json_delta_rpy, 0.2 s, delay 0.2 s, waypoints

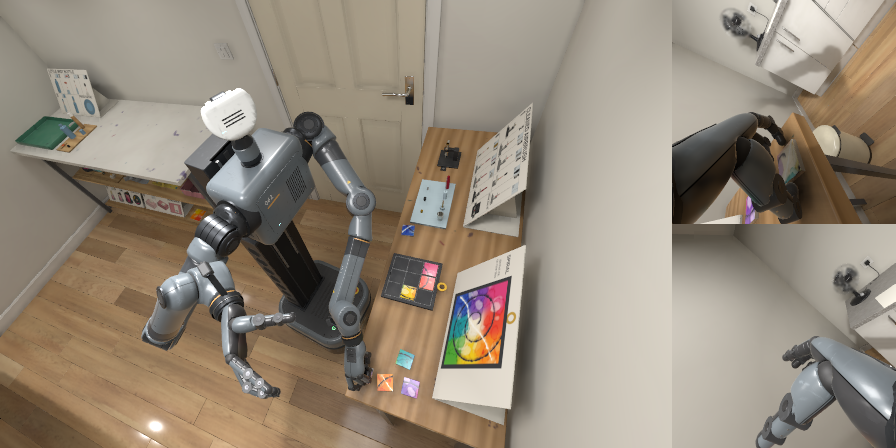R 460 -399 564, 96 28 -3, 28 -96 -7, 96, tips 17 -13 122, 29 106 123, 6 107 125, -18 107 121. L 507 -301 9, 42 4 -91, -26 96 -8, 36, tips 16 -11 113, 27 -82 114, 6 -44 74, -13 -40 66. Base. Camera 709 -417 1120, -42 42 -81, 85 49 -19

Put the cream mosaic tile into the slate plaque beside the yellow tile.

{"right": {"position": {"x": 0.6, "y": -0.2, "z": -0.6}}, "left": {"position": {"x": 1.0, "y": -0.2, "z": -2.6}, "rotation": {"roll": -0.3, "pitch": 0.5, "yaw": 0.5}, "grip": 0.26, "thumb": {"thumb_x": 1.5, "thumb_y": -8.0, "thumb_z": -4.9}, "index": {"index_x": -0.1, "index_y": 7.3, "index_z": -5.8}, "middle": {"middle_x": 0.0, "middle_y": -0.4, "middle_z": -0.3}, "ring": {"ring_x": -0.1, "ring_y": -0.1, "ring_z": -0.3}}}
